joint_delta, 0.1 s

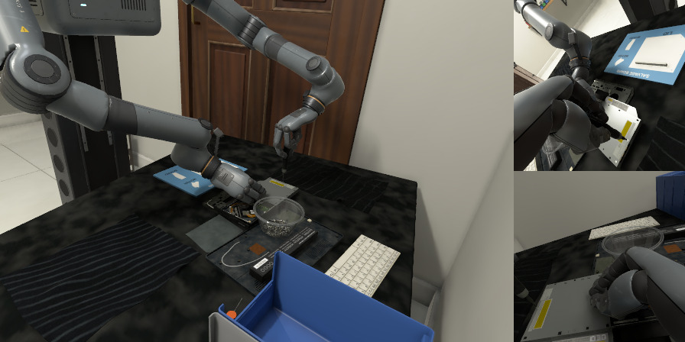R joints 35 13 -81 75 150 44 -26, 471 158 533, 25 74 -63, 95 -32 1, 0, tips 17 42 123, 24 54 126, 6 44 71, -13 41 63. L joints 26 55 -38 86 99 -82 -100, 477 276 621, 3 -4 -100, 46 89 -2, 8, tips 16 -34 123, 24 -58 124, 6 -59 124, -14 -43 56. Torso joints 526. Base. Camera 883 -468 960, -50 74 -44, 81 59 7

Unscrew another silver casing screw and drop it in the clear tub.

R500499500497500499500501t499500500i500498498m500500500r500500500 L429544532575498637658492t505465483i499518492m500519490r500500500 B500500500
